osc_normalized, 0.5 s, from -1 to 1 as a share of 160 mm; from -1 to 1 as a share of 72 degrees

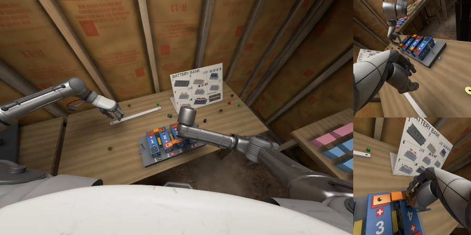R 547 -14 127, 0 0 -100, 98 -20 0, 14, tips 16 34 133, 27 69 136, 6 59 133, -11 46 61. L 485 402 193, 0 0 -100, -3 100 0, 28, tips 15 -28 135, 26 -73 135, 6 -72 135, -11 -43 71. Base. Head 5 55. Camera 126 10 761, 57 5 -82, 9 -100 0

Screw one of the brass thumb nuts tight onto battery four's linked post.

[0.001, -0.004, 0.004, -0.001, -0.001, -0.004, 0.54, -0.007, -0.045, 0.004, -0.006, 0.036, 0.000, 0.005, 0.066, 0.007, 0.000, -0.007, 0.020, 0.001, -0.002, 0.000, 0.000, 0.000, 0.000, 0.45, 0.000, 0.000, 0.000, 0.000, 0.000, 0.000, 0.000, 0.000, 0.000, 0.000, 0.000, 0.000, 0.000, 0.000, 0.000, 0.000, 0.000]
